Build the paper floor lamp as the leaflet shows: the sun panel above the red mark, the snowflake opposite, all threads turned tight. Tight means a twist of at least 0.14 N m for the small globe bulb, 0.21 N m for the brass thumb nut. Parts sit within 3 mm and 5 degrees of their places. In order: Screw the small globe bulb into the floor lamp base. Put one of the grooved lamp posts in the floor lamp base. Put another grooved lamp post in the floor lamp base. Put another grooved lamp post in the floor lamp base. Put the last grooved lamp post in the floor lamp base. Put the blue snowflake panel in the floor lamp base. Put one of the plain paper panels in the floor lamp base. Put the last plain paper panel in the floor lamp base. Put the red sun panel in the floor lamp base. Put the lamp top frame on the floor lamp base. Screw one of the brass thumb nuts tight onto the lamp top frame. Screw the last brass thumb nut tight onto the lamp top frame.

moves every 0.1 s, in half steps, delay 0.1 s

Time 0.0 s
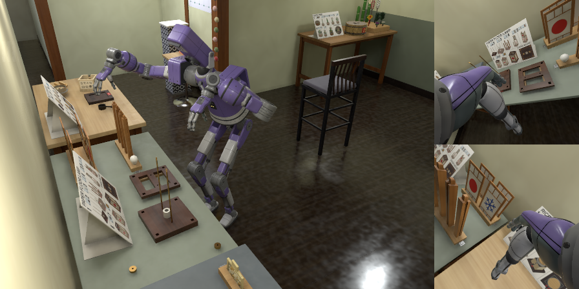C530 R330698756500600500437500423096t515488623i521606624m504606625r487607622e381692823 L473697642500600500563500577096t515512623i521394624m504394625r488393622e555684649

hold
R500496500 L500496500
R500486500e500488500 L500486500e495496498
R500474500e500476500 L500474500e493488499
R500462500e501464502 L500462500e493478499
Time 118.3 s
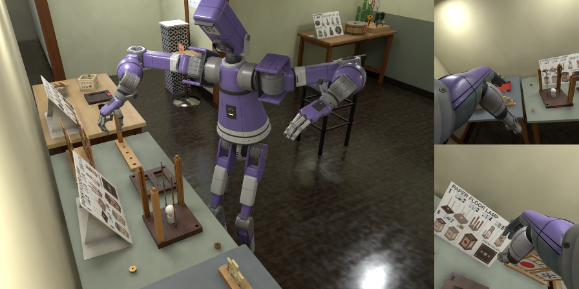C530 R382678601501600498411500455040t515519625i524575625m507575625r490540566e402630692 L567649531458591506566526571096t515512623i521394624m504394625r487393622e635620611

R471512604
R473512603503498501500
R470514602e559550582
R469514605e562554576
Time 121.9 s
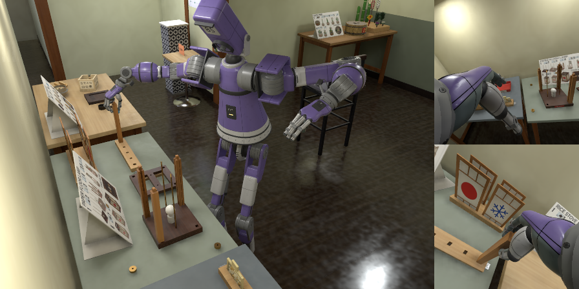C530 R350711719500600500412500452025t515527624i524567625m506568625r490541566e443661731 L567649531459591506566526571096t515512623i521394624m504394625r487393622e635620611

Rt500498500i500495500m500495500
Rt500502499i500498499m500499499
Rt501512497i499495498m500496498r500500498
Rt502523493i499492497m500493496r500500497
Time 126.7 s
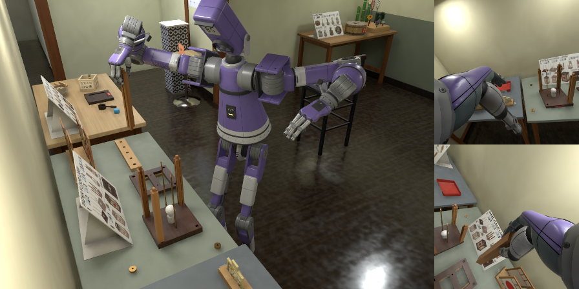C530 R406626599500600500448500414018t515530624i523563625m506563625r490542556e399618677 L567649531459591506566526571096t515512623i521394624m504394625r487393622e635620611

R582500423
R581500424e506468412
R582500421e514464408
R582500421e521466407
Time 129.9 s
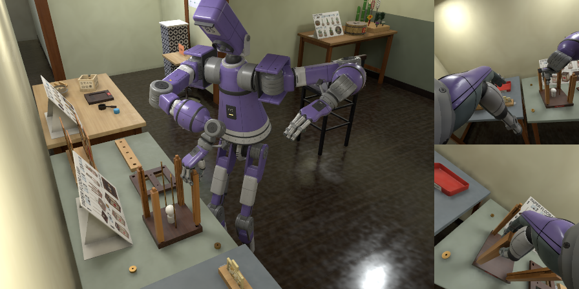C530 R475705536500600499413499451018t515530624i523563625m506563625r490542556e440639595 L567649531459591506566526571096t515512623i521394624m504394625r487393622e635620611

R496512497
R497512499
R500508500
hold
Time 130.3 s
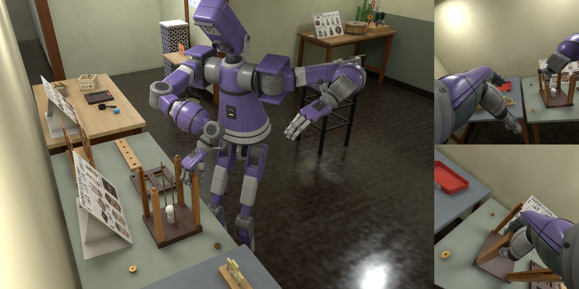C530 R474707536500600500413500451018t515530624i523563625m506563625r490542556e440640595 L567649531459591506566526571096t515512623i521394624m504394625r487393622e635620611

hold
hold
R500506500
R500512500
R500516500
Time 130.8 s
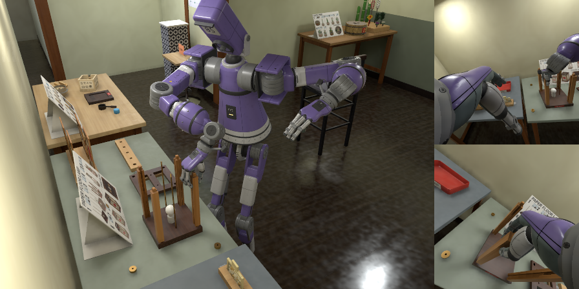C530 R474708536500600500413500451018t515530624i523563625m506563625r490542556e440640595 L567649531459591506566526571096t515512623i521394624m504394625r487393622e635620611

R500514500
hold
R500502500t501523492m500490496r500501500
R500502500
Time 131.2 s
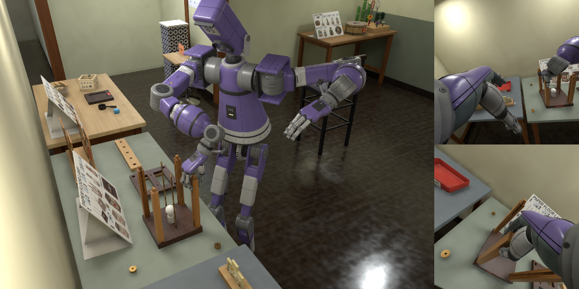C530 R474710536500600500413500451018t515530624i523563625m506563625r490542556e441642595 L567649531459591506566526571096t515512623i521394624m504394625r487393622e635620611

hold
Rt501518494i499491497m500492497
R500500500500502500500t500506498i500497499m500497499
Rt500499500i500501500m500501500
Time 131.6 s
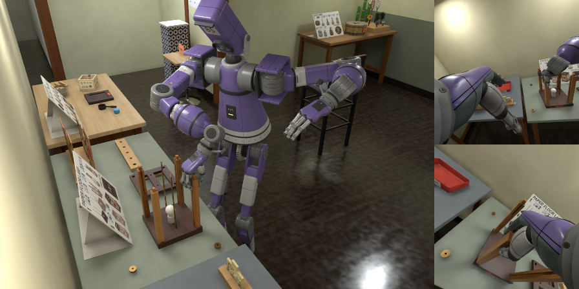C530 R474710536500600500413500451019t515529624i524563625m506563625r490543556e441642595 L567649531459591506566526571096t515512623i521394624m504394625r487393622e635620611

Rt500499500
R500500500500498500500t500499500i500502500m500502500
Rt500498500i500503500m500502500
R500496500m500503500
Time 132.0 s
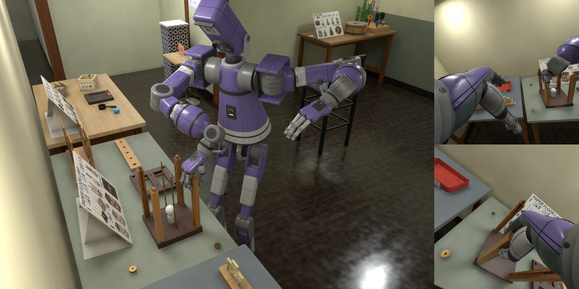C530 R474710536500600500413500451023t515527624i524565625m506565625r490543556e441642595 L567649531459591506566526571096t515512623i521394624m504394625r487393622e635620611

R500476500t500493500i500507500m500507500r500498503
R500454500t500498500i500503500m500503500r500498506
R500440500t500495500i500506500m500506500r500497507e494462501
R495432503t500498500i500502500m500502500r500499506e490456503
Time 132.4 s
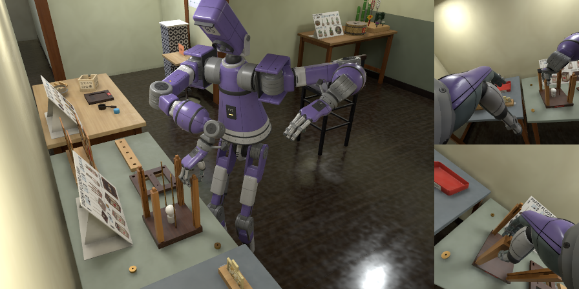C530 R474702536500600500413500451033t515523624i524571625m506571625r490541561e440637595 L567649531459591506566526571096t515512623i521394624m504394625r487393622e635620611

R476434514500502500500t500497500i500503500m500503500r500500504e471460514
R456438529e452462529
R433448545502502499500r500500502e433466545
R419456554502502499500e424470558
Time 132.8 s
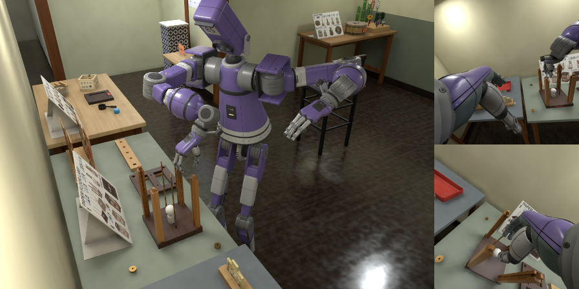C530 R468690540500600499412500452038t514520624i524573625m507574625r490541565e434631598 L568649531458591506566526571096t515512623i521394624m504394625r487393622e635620611

R410460558e420474569
R410462558500502500500t501501500e427476574
R413464559502504499500i500499500m500499500e432478579
R412462557t501500500i500499500e439480584
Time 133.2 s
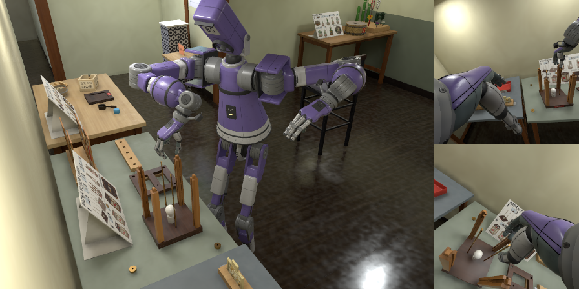C530 R447680554501600499411500454038t515521624i524574625m507574625r490540566e414624617 L567649531458591506566526571096t515512623i521394624m504394625r487393622e635620611

R412462557503502501500t500505500i500497500m500497500r500500499e445482588
R412460557501504502500t500501500i500499500m500499500r499500500e452482593
R411464560t500505499i500497499m500497499r500500499e457488597
R413462559500502500500t500499500i500499500m500499500r500500501e464492598
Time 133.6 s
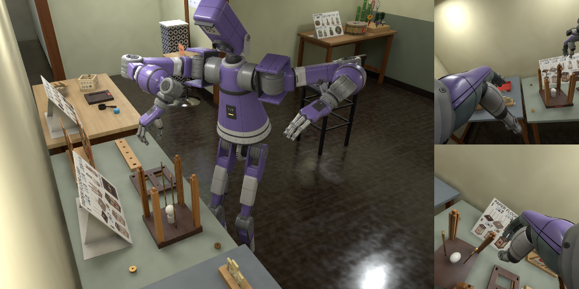C530 R430673565500600500410500455033t515523624i524572625m506572625r490540566e405621632 L567649531458591506566526571096t515512623i521394624m504394625r487393622e635620611

R413466563i500501500m500501500e470498602
R415468567500502500500m500501501e478502605
R418470568500504500500i500501500e486506603
R418474572e494508604
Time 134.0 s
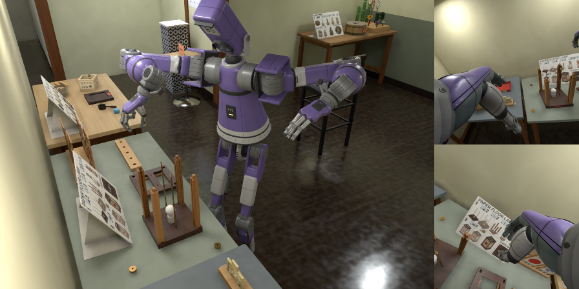C530 R411666579500600499410500457034t515523624i524572625m507572625r490540567e399620654 L567649531458591506566526571096t515512623i521394624m504394625r487393622e635620611

R424480576503502501500t500504500i500498500m500497499r500500499e500516598
R422482581503504501500t500501500m500499499e505522600
R426484584t500505500i500498500m500496499
R429488587500502500500t500499500m500500501
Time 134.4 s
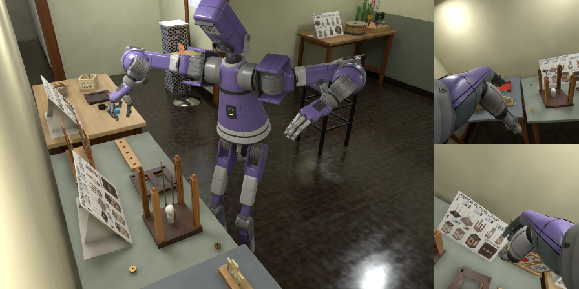C530 R393661598500600500409501459030t515525624i524570625m506570625r490540566e399625682 L567649531458591506566526571096t515512623i521394624m504394625r487393622e635620611

R433492589500502500500
R435496590500504500500t500499500m500501500
R436498592t500499500
R437500594i500501500m500499499
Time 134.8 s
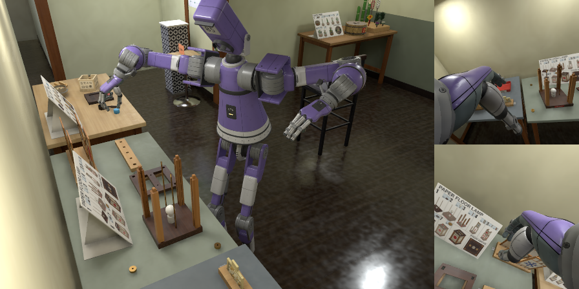C530 R380660616501600500408501460030t515524624i524570625m507570625r490540566e404630697 L567649531458591506566526571096t515512623i521394624m504394625r487393622e635620611

R441504592501504502500t500504500i500498500m500497500e537532564
R440512595t500501500i500499500m500499500e538538559
R443520596500502500500t500506499i500497499m500498499e542536553
R446524594500502500500t500499500i500499500m500501500
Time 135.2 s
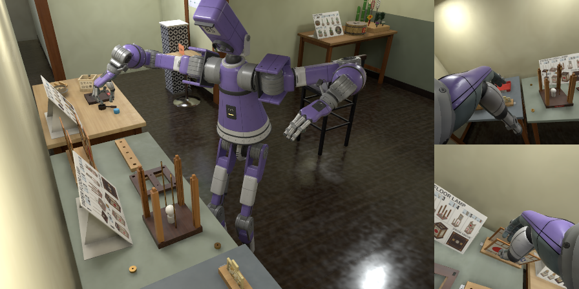C530 R366662638500600500408500462026t515526624i524568625m506568625r490540566e415639714 L568649531458591505566526571096t515512623i521394624m504394625r487393622e635620611

R447534596500504500500
R452538591t500498501m500501501
R456546591501504502500t500503500m500499500
R459552592t500501500m500499500e540522531
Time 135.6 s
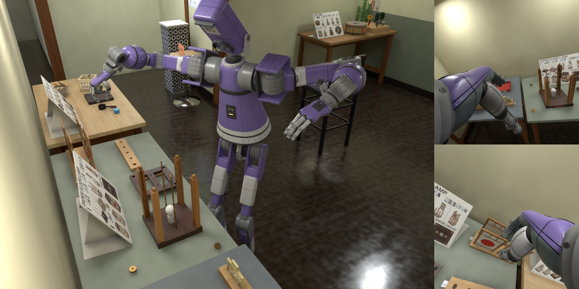C530 R357669656501600500407501464027t515526624i524568625m507568625r490540566e422642721 L567649531459591506566526571096t515512623i521394624m504394625r487393622e635620611

R463556588500502500500e534522523
R463564588500504500500i500501500e533520522
R465566587i500499500e529520517
R468564583m500499500
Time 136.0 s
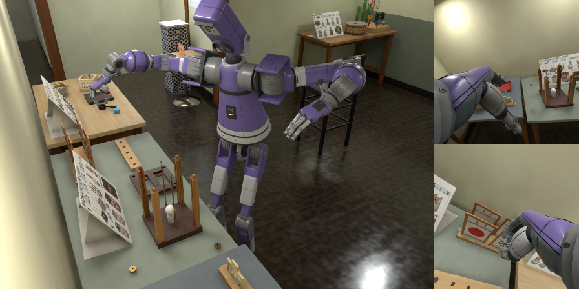C530 R349682676501600500406501466026t515527624i524568625m506567625r490540566e430647727 L567649531458591505566526571096t515512623i521394624m504394625r487393622e635620611

R469562580500502500500t500504499i500498499m500498499
R469562580500504500500t500500501i500499500m500499500
R475550566t500506499i500498500m500498500
R480538550501502502500t501512497i499495499m500495499r500500497
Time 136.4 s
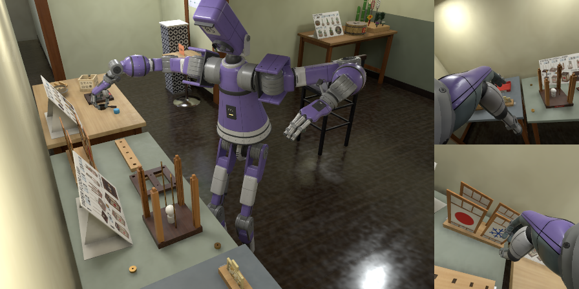C530 R341696694501600500406501467022t515529624i524566625m506566625r490540566e433650729 L567649531459591506566526571096t515512623i521394624m504394625r487393622e635620611

R489522528t500498500i500500501m500501500r500500501
R497506508i500502501m500502501r500500501
hold
hold
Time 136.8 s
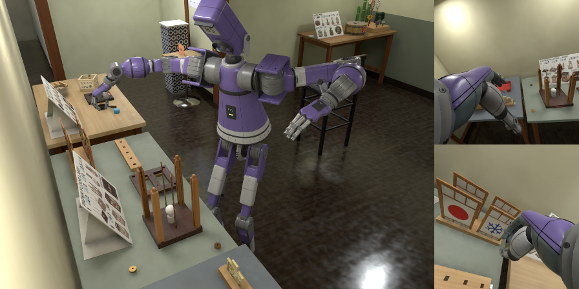C530 R340699698501600500405501468023t515528624i523566626m506566625r490540566e433650729 L567649531459591506566526571096t515512623i521394624m504394625r487393622e635620611

R500500500 B499499501
B496495510
B491487525
B485478539
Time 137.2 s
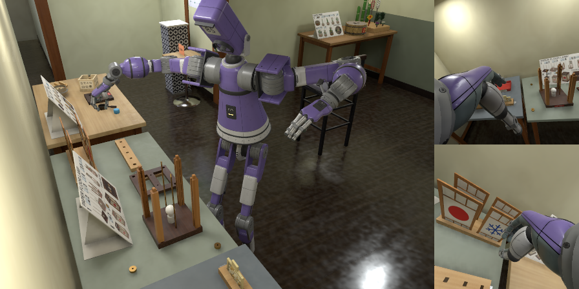C530 R339699695500600500406501466025t515527624i523567626m506567626r490540566e432650729 L570650533458591505564526572096t515512623i521394624m504394625r487393622e635620613

B482474546
B483475546
B487480536
B493489520
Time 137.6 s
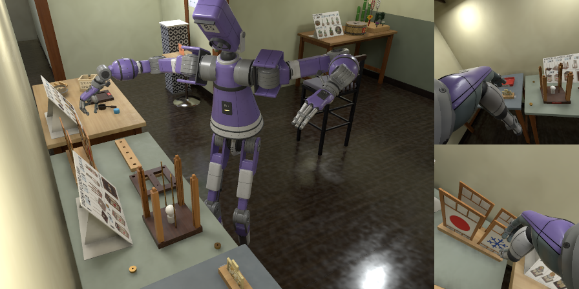C530 R327699684501600500411501454025t515527624i524567626m506567626r490540566e417650728 L577649554458591499554526580096t515512623i521394624m504394625r487393622e632620639

hold
hold
hold
hold
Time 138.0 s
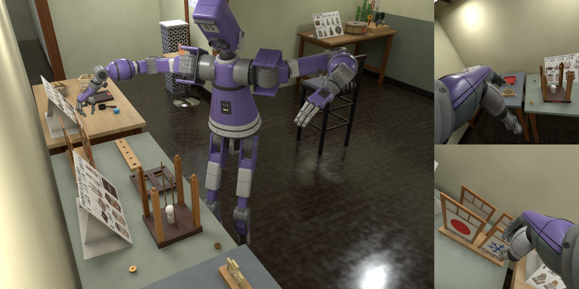C530 R326699681500600500412501452025t515527624i524567626m506567626r490540566e413650727 L579649555458591498553526581096t515512623i521394624m504394625r487393622e631620645

hold
hold
hold
R497500499
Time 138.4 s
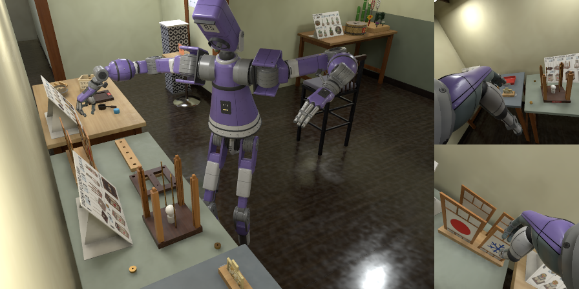C530 R326699681501600500412501452025t515527624i524567626m506567626r490540566e413650727 L579649555458591498553526581096t515512623i521394624m504394625r487393622e631620645

R481500503
R462500504
R444498503
R435498503
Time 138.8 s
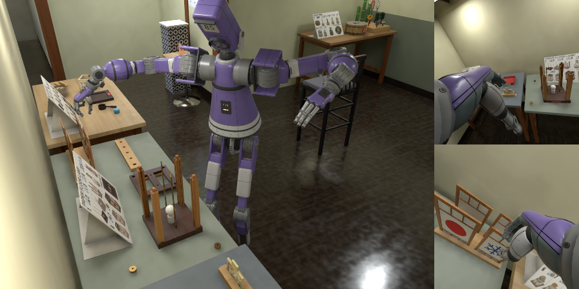C530 R320699682501600500412501452025t515527624i524567626m506567626r490540566e410649724 L579649556458591498553526581096t515512623i521394624m504394625r487393622e631620645

R440500505
R453500503
R474498502
hold
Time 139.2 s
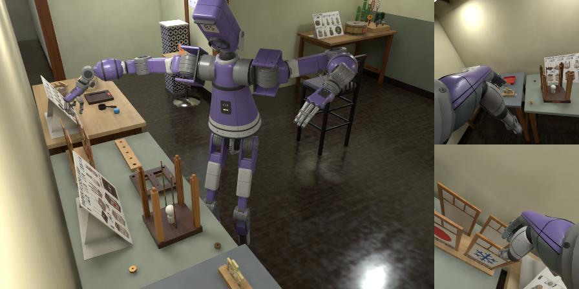C530 R309699682501600500412501452025t515527624i524567626m506567626r490540566e401646714 L579649555458591498553526581096t515512623i521394624m504394625r487393622e631620645

hold
hold
hold
R498518501t500502500i500498500m500498500
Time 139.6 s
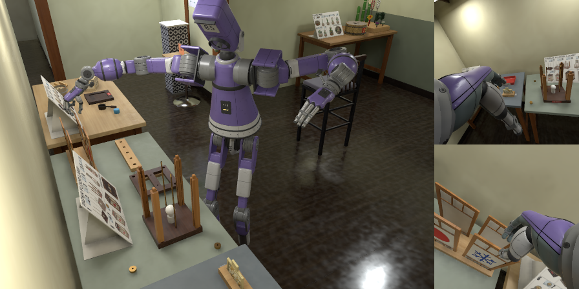C530 R309699682501600500412501452025t515527624i524567626m506567626r490540566e400646713 L579649555458591498553526581096t515512623i521394624m504394625r487393622e631620645

R498536501t500505499i500497499m500497499r500500499
R500544500499500503500t500502500i500497500m500497500r500499500
R501544502t500502500i500498500m500499500r500500499
R501544502t500505499i500497499m500498499r500500499
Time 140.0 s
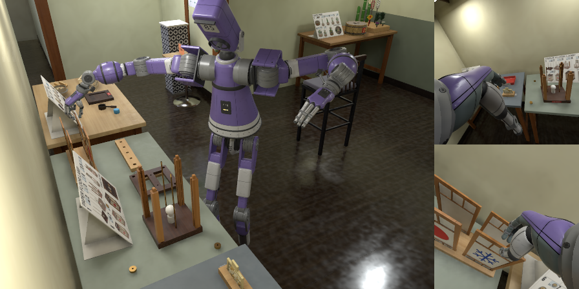C530 R308707683500600500412500452019t515530624i524564626m506564625r490540566e400648713 L579649555458591498553526581096t515512623i521394624m504394625r487393622e631620645

R500538500t500503500i500497500m500497500r500501500e500520491
R500524500i500498500m500498500e502516495
Rt500499501r500500501e499504498
Rt500501500i500499500m500499500
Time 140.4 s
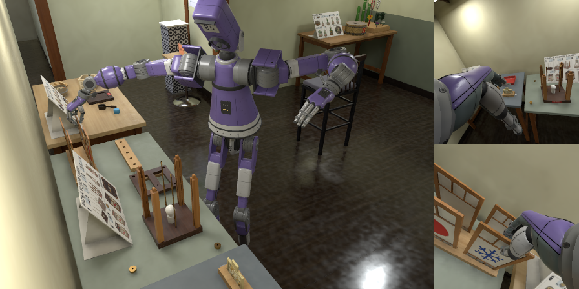C530 R308713683499600500412499452013t515533624i524561625m506562625r490541566e400650711 L579649555458591498553526581096t515512623i521394624m504394625r487393622e631620645

Rt500505499i500497499m500497499r500500498
Rt500504500i500495500m500495500r500500501
Rr500500501
Rt500502501i500496501m500496501r500500501
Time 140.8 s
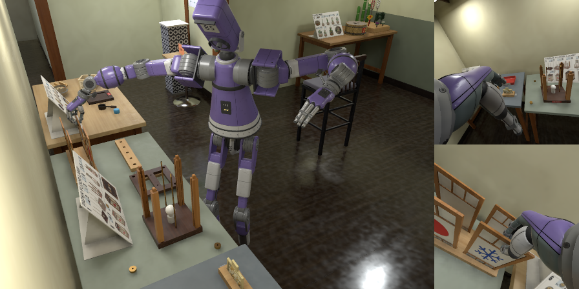C530 R308712683499600500412499452006t515536624i524557625m506557625r490540566e400650711 L579649555458591498553526581096t515512623i521394624m504394625r487393622e631620645

Rt500503500i500495500m500495500
Rt500504500i500494500m500495500
Rt500502499i500498499m500499499
Rt501507497i499497498m500498498r500500499
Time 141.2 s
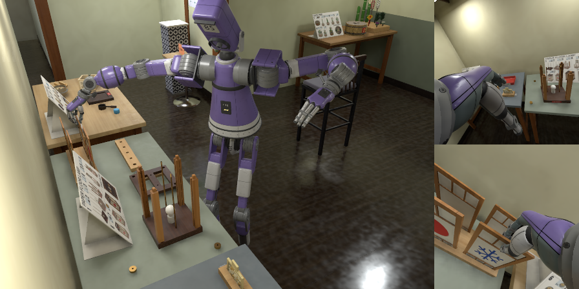C530 R308712683499600500412499452003t515536625i524554626m507554626r490540566e400650711 L579649555458591498553526581096t515512623i521394624m504394625r487393622e631620645

Rt501512496i499496498m499497498r500500497
Ri499495498m499496498
Rt501510497r500500497
R500496500r500500497
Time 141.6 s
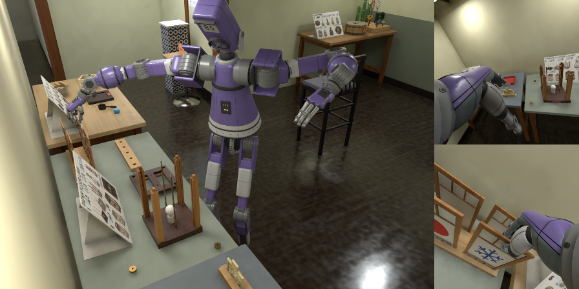C530 R308713683499600500412499452002t515538624i524555626m506555625r490540563e400650711 L579649555458591498553526581096t515512623i521394624m504394625r487393622e631620645

R500492500
R500488500r500500497
R500480500
R500468500r500501497
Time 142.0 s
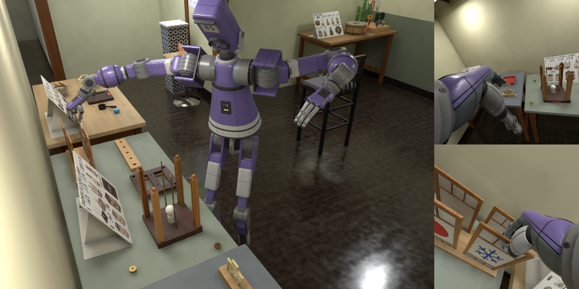C530 R308711683499600500412499452002t515538624i524554626m506555625r490541560e400650712 L579649555458591498553526581096t515512623i521394624m504394625r487393622e631620645

R500458500
R502454499
R500458500i498494498r500501498
R500474500
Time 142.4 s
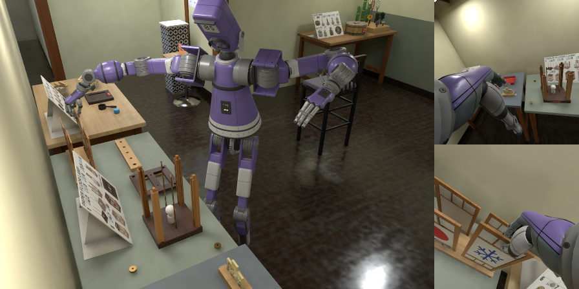C530 R308701683499600500412499452002t515538624i524554626m506555625r490542557e400647714 L579649555458591498553526581096t515512623i521394624m504394625r487393622e631620645

hold
hold
hold
R501474497
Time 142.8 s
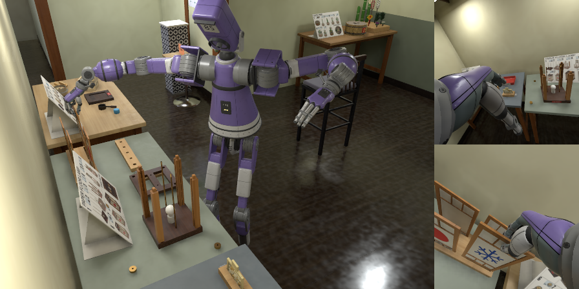C530 R308700683499600500412499452002t515538624i524554626m506555625r490542556e400646714 L579649555458591498553526581096t515512623i521394624m504394625r487393622e631620645

R503446496
R503422496
R503406496503500501500
R504396494e495486494
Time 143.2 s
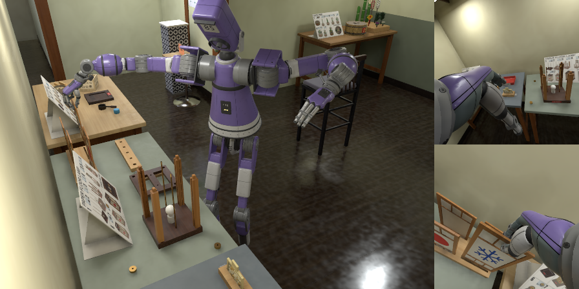C530 R309684682499600500412499452002t515538624i524554626m506555625r490542556e401643715 L579649555458591498553526581096t515512623i521394624m504394625r487393622e631620645

R505392493503500501500
R504392494
R505390493503500501500
R510392488
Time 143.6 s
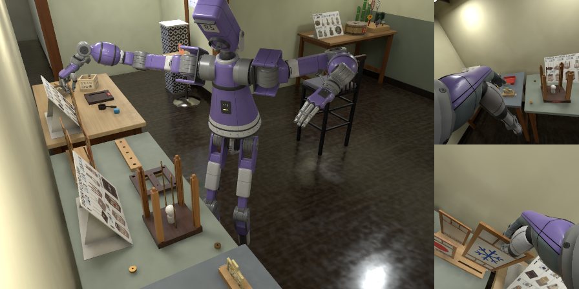C530 R310661681498600501412499452002t515538624i524554626m506555625r490542556e398638712 L579649555458591498553526581096t515512623i521394624m504394625r487393622e631620645

R514394479503500501500
R524400468504500503500
R534408456
R545422442503500501500
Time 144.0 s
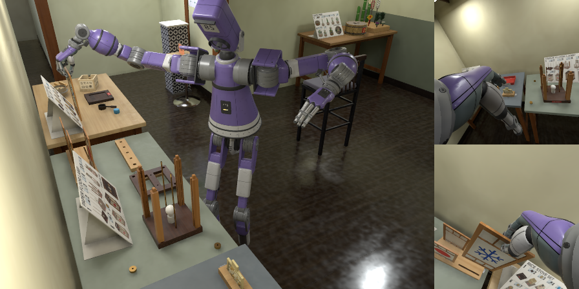C530 R314641676496600503412498452002t515538624i524554626m506555625r490542556e395634707 L579649555458591498553526581096t515512623i521394624m504394625r487393622e631620645

R553440431503500501500
R560460423503500501500
R567474415503500501500
R567488415
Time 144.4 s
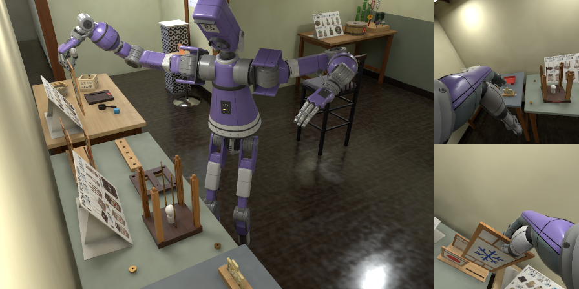C530 R328629658494600505412497452002t515538624i524554626m506555625r490542556e393631703 L579649555458591498553526581096t515512623i521394624m504394625r487393622e631620645

R567496415502500499500
R567502415502500499500
R569502414
R569500414500500500500
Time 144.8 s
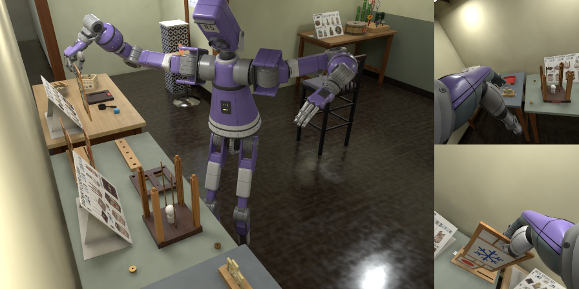C530 R342629640494600506412497453002t515538624i524554626m506555625r490542556e392630699 L579649555458591498553526581096t515512623i521394624m504394625r487393622e631620645

R570498412503500501500
R567500415
R567500415
R569500414500500500500e487478442
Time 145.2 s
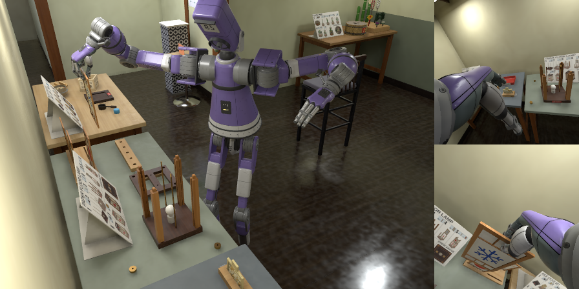C530 R357629621493599507412497453002t515538624i524554626m506555625r490542556e389627688 L579649555458591498553526581096t515512623i521394624m504394625r487393622e631620645

R567500415501500502500e492474439
R567498415
R567500415503498501500
R567500415
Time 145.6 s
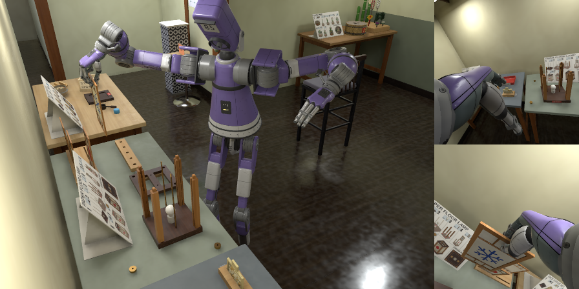C530 R370629605492599508412497453002t515538624i524554626m506555625r490542556e388623678 L579649555458591498553526581096t515512623i521394624m504394625r487393622e631620645

R569500414
R567500415501500502500e515462423
R569500414e523450426
R568498417501500502500e531444431
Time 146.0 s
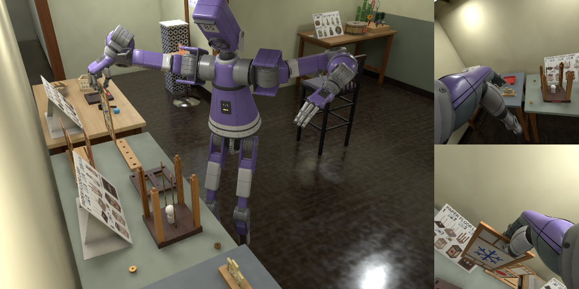C530 R384629586491599510412496452002t515538624i524554626m506555625r490542556e389617660 L579649555458591498553526581096t515512623i521394624m504394625r487393622e631620645

R569500414e540436429
R569502414e548438429
R569502414501500502500e555446426
R569500414501500502500e562454422
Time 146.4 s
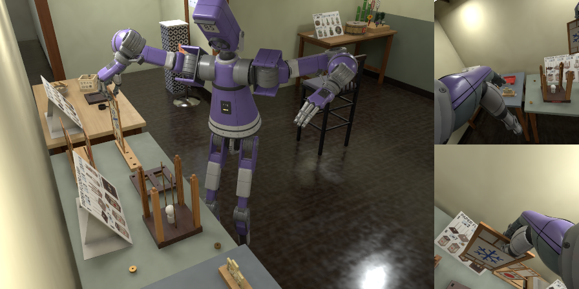C530 R399629568490599511412496452002t515538624i524554626m506555625r490542556e397605644 L579649555458591498553526581096t515512623i521394624m504394625r487393622e631620645

R567504415
R567502415500500500500
R569506414501500502500
R569506414
